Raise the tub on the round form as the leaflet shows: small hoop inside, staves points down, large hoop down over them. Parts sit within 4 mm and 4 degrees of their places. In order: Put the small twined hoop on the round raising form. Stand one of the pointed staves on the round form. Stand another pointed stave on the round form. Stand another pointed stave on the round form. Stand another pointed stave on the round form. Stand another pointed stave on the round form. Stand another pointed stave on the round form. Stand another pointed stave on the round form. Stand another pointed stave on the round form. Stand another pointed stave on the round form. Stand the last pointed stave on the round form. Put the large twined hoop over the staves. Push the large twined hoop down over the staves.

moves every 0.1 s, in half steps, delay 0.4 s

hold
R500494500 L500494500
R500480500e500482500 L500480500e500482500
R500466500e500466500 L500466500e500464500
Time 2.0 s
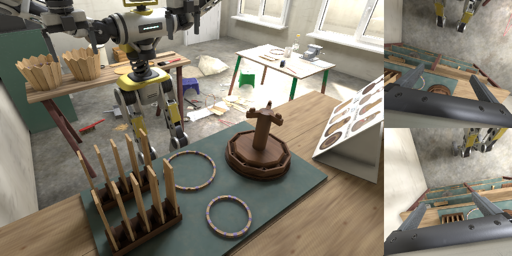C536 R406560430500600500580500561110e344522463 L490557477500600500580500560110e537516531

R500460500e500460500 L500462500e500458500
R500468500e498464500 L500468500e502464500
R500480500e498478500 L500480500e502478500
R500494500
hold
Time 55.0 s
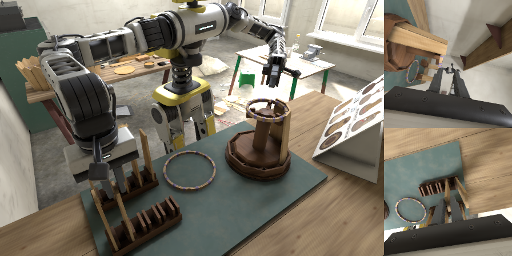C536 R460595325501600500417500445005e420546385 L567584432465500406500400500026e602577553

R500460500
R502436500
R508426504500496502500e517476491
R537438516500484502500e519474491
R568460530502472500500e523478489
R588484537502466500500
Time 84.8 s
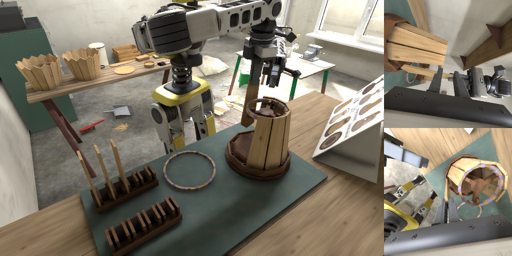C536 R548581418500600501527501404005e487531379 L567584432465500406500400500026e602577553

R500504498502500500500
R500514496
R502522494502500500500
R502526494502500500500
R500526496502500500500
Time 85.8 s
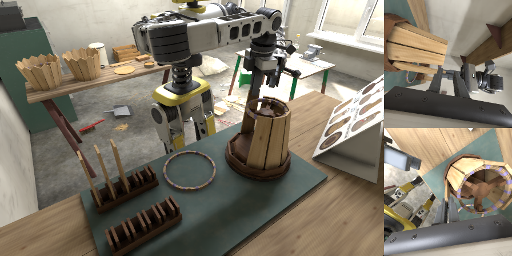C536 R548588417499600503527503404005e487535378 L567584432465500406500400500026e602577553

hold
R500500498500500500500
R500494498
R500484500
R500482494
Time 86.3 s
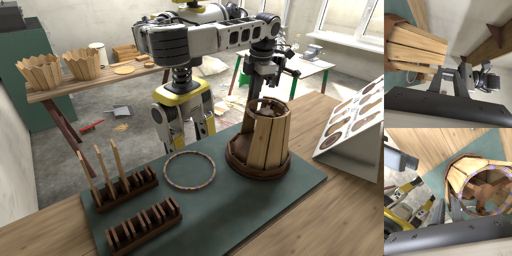C536 R548591417499600504527504404015e487537378 L567584432465500406500400500026e602577553

R503490484
R505496480
R505500484
R505500490
R502500492
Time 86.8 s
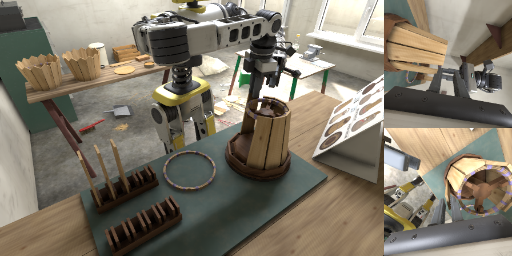C536 R548588416499600503527503404014e487536378 L567584432465500406500400500026e602577553

R502498494
R500492496
R500480500500500500510
R500468502
R500470504
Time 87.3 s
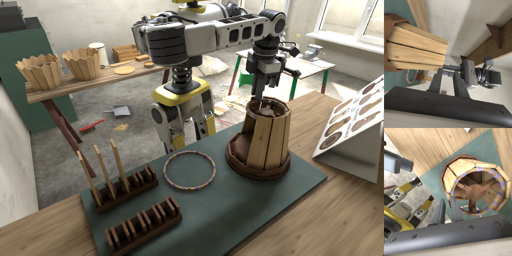C536 R549588413499600504527504404014e486536377 L567584432465500406500400500026e602577553

R500484502
hold
hold
hold
hold
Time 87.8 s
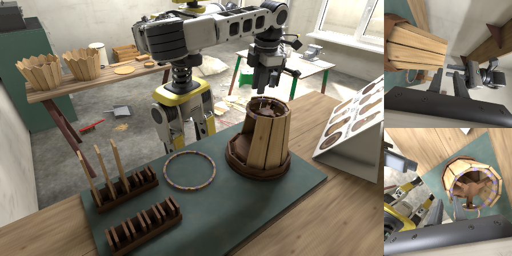C536 R550582413499600504527504404024e486534378 L567584432465500406500400500026e602577553

hold
R482502491500506500500
R461502480500514500500
R436500466500522500500e427496482
R418500457498528500500
R409500453498532500500
R405502448500534502500
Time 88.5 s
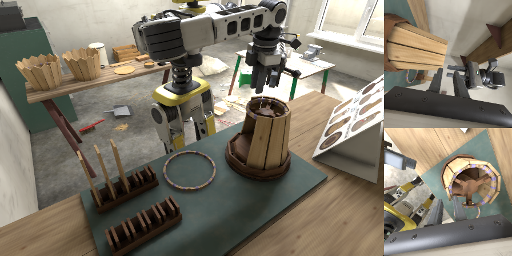C536 R547582411499600504524504403024e484534377 L567584432465500406500400500026e602577553

R403502448500534502500
R405500450500534502500
R405500450500534502500
R405502448498534502500
R405502448498534502500
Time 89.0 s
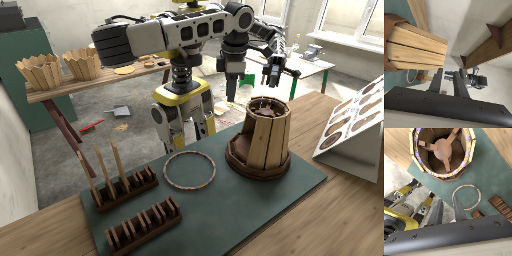C536 R524582399501600503495503400024e459535374 L567584432465500406500400500026e602577553

R405500448500534500500
R405500448500534500500
R403502448498534502500
R403502448498534504500
R405500450500534502500
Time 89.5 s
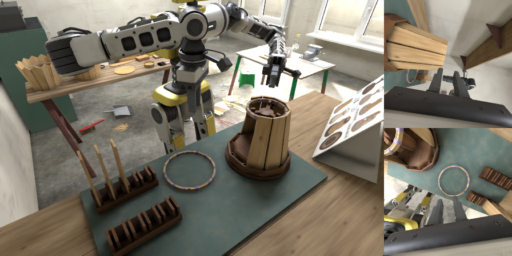C536 R497582385501600502463502407024e429542380 L567584432465500406500400500026e602577553

R405500450500534502500e455528551
R405502448498534502500
R409506449498534502500
R414512455500530502500e472502538
R440530466500522502500e474490535
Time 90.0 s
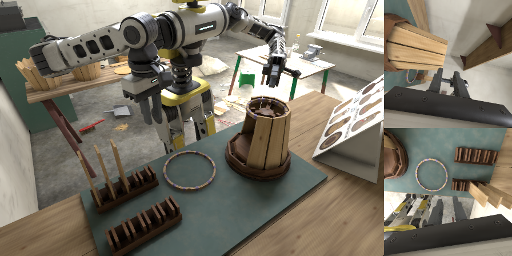C536 R470583371501600501435502424024e408550395 L567584432465500406500400500026e602577553

R465546480498512502500
R486548491
R498538498
R502522500
R500508500500502500500
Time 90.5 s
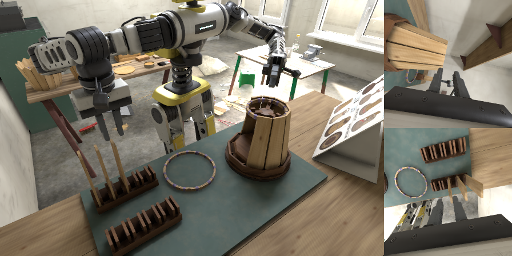C536 R449588360501600501417501444024e399553406 L567584432465500406500400500026e602577553

R500500500
R500500500500500500500
R502500500500500500476
hold
hold
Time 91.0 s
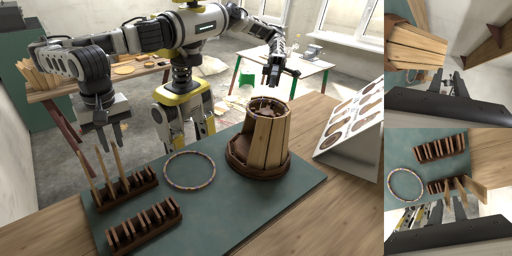C536 R448595359500600500417500445024e397552409 L567584432465500406500400500026e602577553

hold
R500496500
R500480500
R500458500
R500436500
R508424504500504500500e511482483 Le500502500
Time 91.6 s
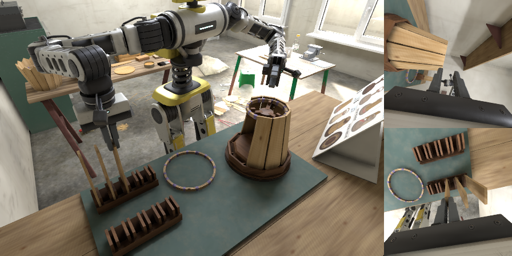C536 R448595359500600500417500445005e397552409 L567584432465500406500400500026e602577553

R535440520500518500500e513472479 Le500502502
R566464538500534500500e519478475
R583484549500544500500
R589496553502550500500
R591500555502552500500
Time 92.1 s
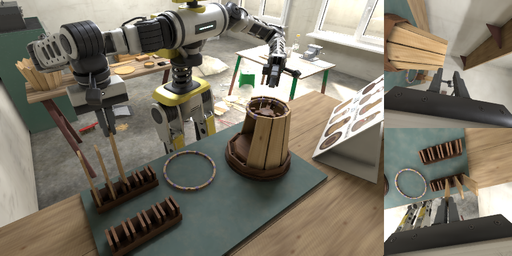C536 R449581359501600500416500446005e399550406 L567584431465500406500400500026e602578553

R593502555500550500500
R593502555500550498500
R591502553500552498500
R591500553502552498500e583496445
R591500555502552500500e589490449
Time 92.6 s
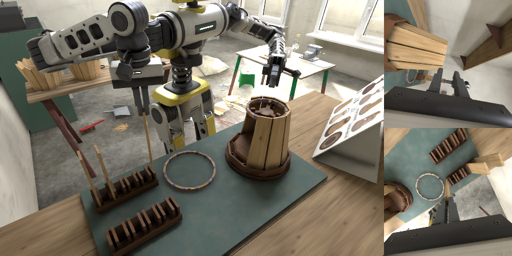C536 R471576372500600500401500484005e407547395 L567584431465500406500400500026e602578553

R591500555500552500500
R593500553500550500500
R593500553502540498500e604484470
R591500555500530498500e599460484
R591498555500520498500e597452494
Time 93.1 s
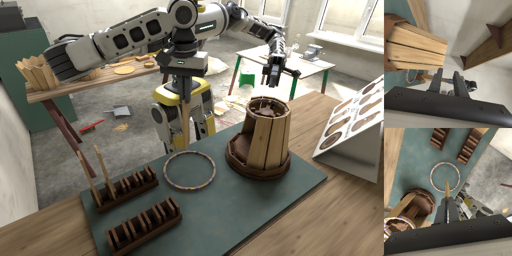C536 R496577387500600500405500531005e429546380 L567584431465500406500400500026e602578553

R589498553e598462502
R581506547e594476507
R570516538500500500500
R543526521
R518530503
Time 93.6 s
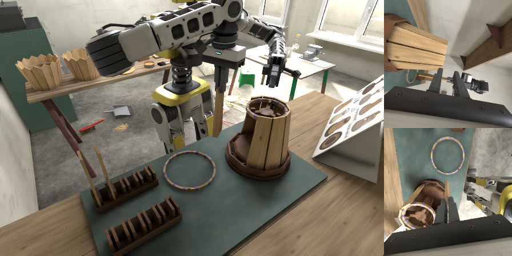C536 R521577403500600500421500561005e458538373 L567584431465500406500400500026e602578553

R504518496
R500506498
hold
hold
R500510498502502502500
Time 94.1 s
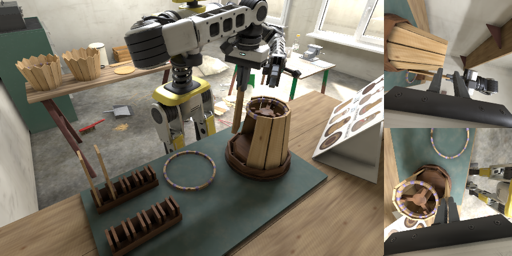C536 R537582411499600500421500562005e475537374 L567584432465500406500400500026e602578553

R504520496
R506526494502500502500
R504526496502500502500
R502522498502500502500
R500518500
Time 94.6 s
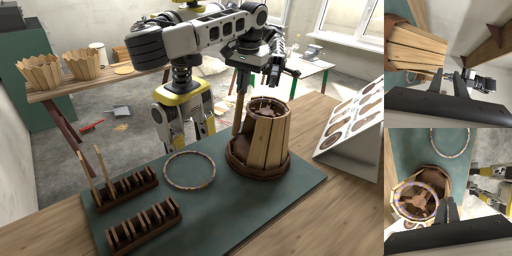C536 R537584410499600501422499562005e475538374 L567584432465500406500400500026e602578553

R498514502
R498508502500500500510
R498504500502500500509
hold
hold
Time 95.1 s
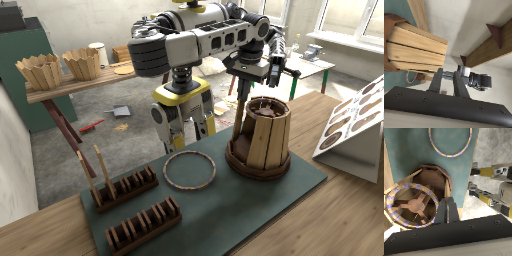C536 R538590410497600502421497562005e476541374 L567584432465500406500400500026e602578553

R502496500
R502488500
R502480498
R508486492
R515496489
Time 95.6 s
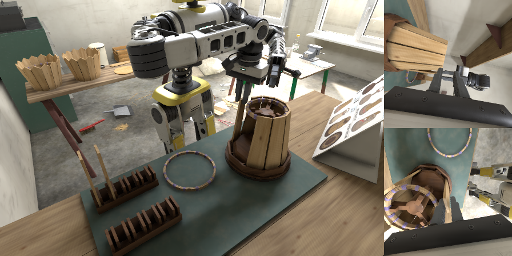C536 R537591410497600503422496562014e475542374 L567584432465500406500400500026e602578553

R515500489
R510500493
R506500494
R504500496
R504496498
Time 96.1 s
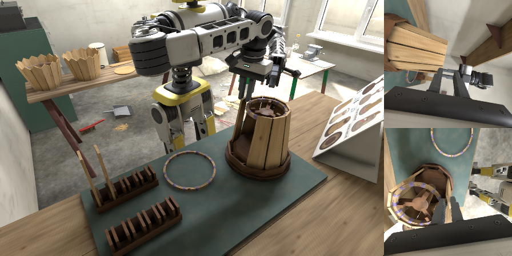C536 R540588408497600503422496562014e477540374 L567584432465500406500400500026e602578553

R504488498498500500510
R500474500
R498464502500500500500
R498474500
hold
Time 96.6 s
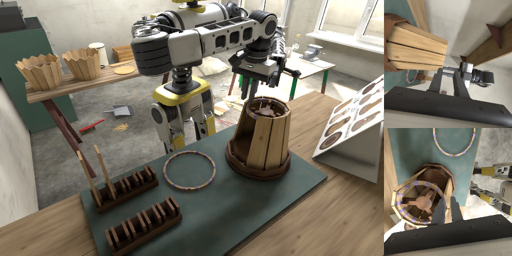C536 R541587407497600502421496562014e478540374 L567584431465500406500400500026e602578553

hold
hold
hold
hold
R482500491500494500500
R459500480500486500500
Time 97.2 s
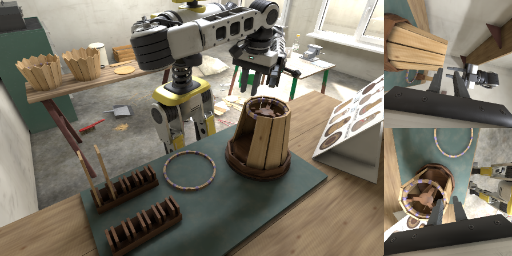C536 R541582407497600502421497562024e478538375 L567584432465500406500400500026e602578553

R436502466500478500500
R418502457500472500500
R411500453500468500500
R407500451500466500500
R405502448500466500500
R405502448498466500500
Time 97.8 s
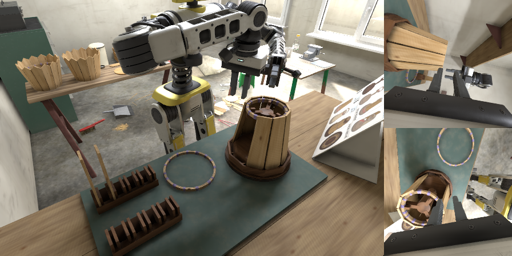C536 R530582401497600502414497551024e469539373 L567584432465500406500400500026e602578553

R405500450498466500500
R405500450500464500500
R405502450500464500500
R405502448500466500500
R405500448500466500500
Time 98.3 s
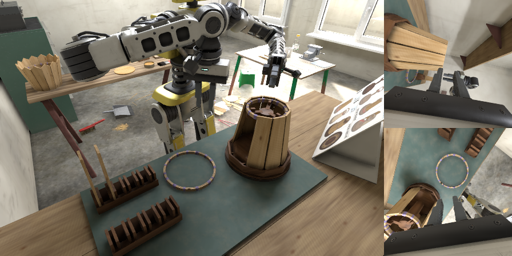C536 R504582387498600500402498522024e439544376 L567584432465500406500400500026e602578553

R405500450500466500500
R405502450498464500500e441514555
R405502448498464500500e451516551
R405500448500466500500e461514546 Le500502500
R407500451500466500500e472510540
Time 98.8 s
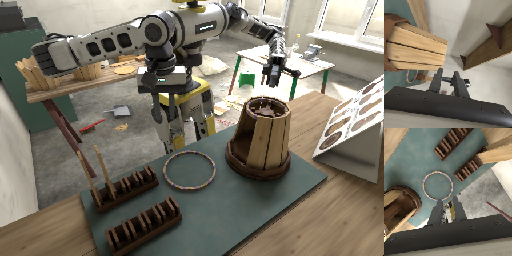C536 R478582373499600500401499489024e413547390 L567584432465500406500400500026e602578553

R409506453500466500500e474500535
R414514455500468500500e476486531
R438530466500476502500e484484527
R467546482498486502500e489486521
R488548493e491496514
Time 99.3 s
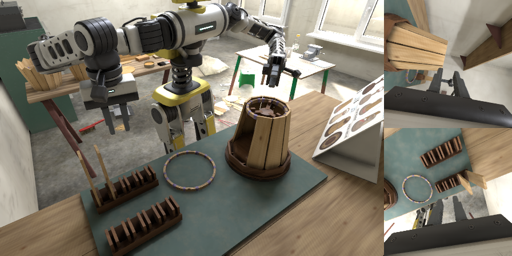C536 R452583360500600500409500458024e401551404 L567583432465500406500400500026e602578553

R498538498
R500522498
hold
hold
hold
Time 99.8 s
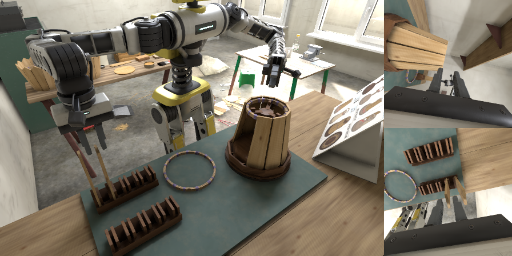C536 R440593354500600500417500445024e397548410 L567584432465500406500400500026e602578553

R502500500500500498476
hold
R500500500500500500500
hold
R500488500
R500470500
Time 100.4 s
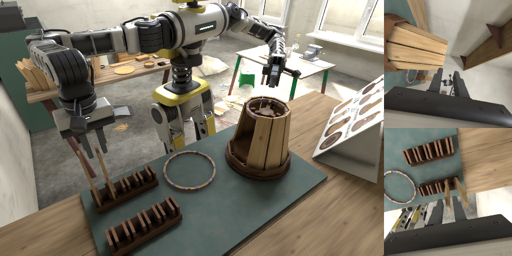C536 R440594353500600500417500445008e396548411 L567584432465500406500400500026e602578553

R500448500
R502428502
R521430511500506500500e511484485
R553450525500514500500e515470481
R578474537502520502500e517478475
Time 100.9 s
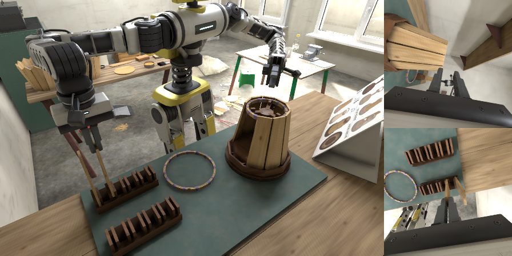C536 R440590354500600500417500445005e397548410 L567584432465500406500400500026e602578553

R592492543502524500500
R596500546500524498500
R593502547500526498500
R595500548500526500500
R596500546502526500500
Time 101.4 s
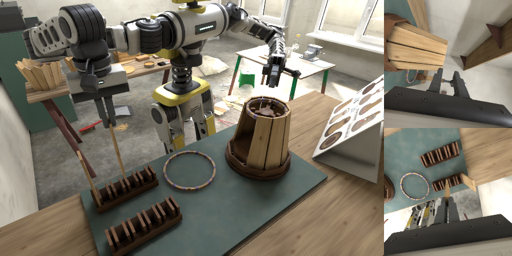C536 R453576360499600500411499455005e400544405 L567584432465500406500400500026e602578553

R596502546502526498500
R596502546500526498500e578516440
R596500546500526500500e587510445 Le500498500
R596500546500526500500e595504447
R596500546500522500500e597502456
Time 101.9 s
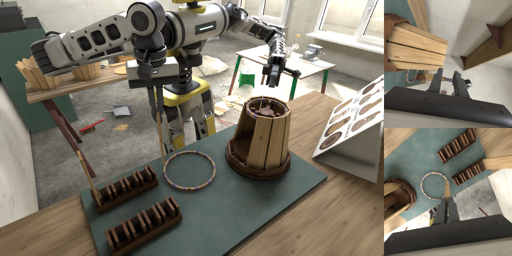C536 R479577372500600500403500477005e412547391 L567584431466500406500400500026e602578553

R595500548502518498500e596484468 Le500500500
R595500548500512498500e591466477
R594498545500506498500e591460485
R590502543e591466493
R580510539500500500500e582474499
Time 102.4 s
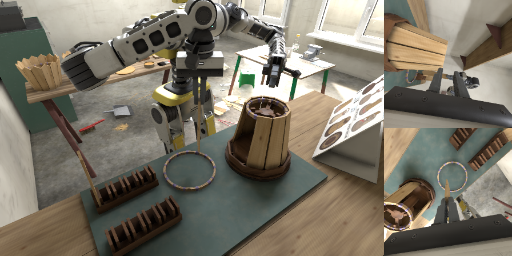C536 R506577385499600500400499499005e437549376 L567584431465500406500400500026e602578553

R559520525500500500500e556484501
R529528510e526498502
R508526502
R502514500500500500500
R500502500
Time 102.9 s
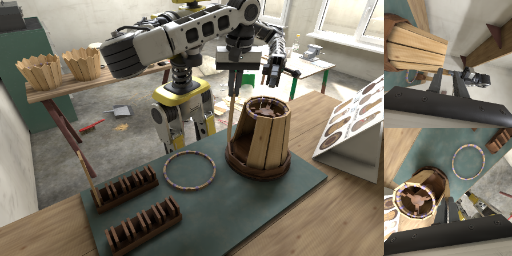C536 R529578397499600500400499504005e462541373 L567584431465500406500400500026e602578553

hold
hold
R502508498
R506520498500500502500
R506526500502500504500
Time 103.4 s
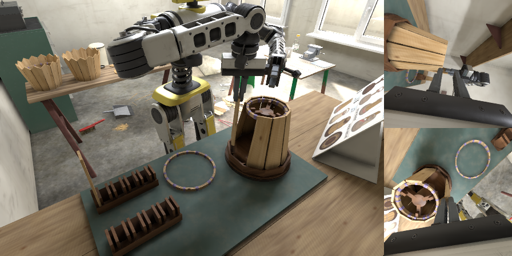C536 R532582398499600500400499504005e466541373 L567584432465500406500400500026e602578553

R506526500
R504524500500500502500
R500520500
R498512500
R498506500500500500510
